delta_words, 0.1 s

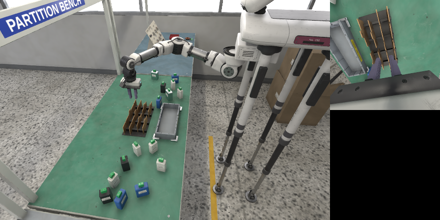R -212 659 916, 0 100 0, -99 0 16, 24. Base. Camera 852, -2 64 76, 100 2 0

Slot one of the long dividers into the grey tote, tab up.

R down 15 tipaway 0 B500500500
